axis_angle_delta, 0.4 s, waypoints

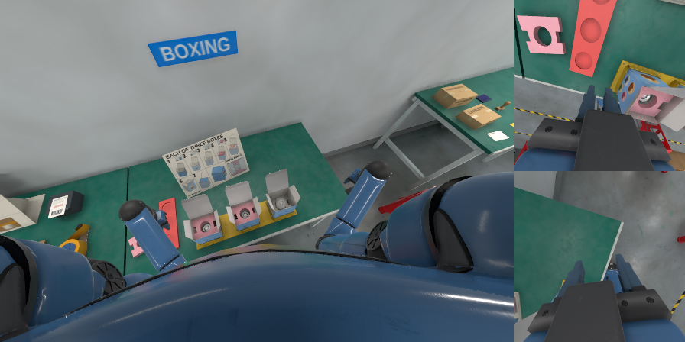R 384 -502 257, 18 -17 -97, -77 -64 -3, 60. L 310 383 201, -4 -1 -100, 32 -95 0, 18. Base. Camera 97 -8 990, 50 -6 -87, -12 -99 0

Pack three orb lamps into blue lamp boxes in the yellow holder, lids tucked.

right position: 0.0 0.0 0.0
left position: -0.7 12.4 -7.0; rotation: 0.08 -0.26 0.96 5.3
base: 0.0 0.0 0.0
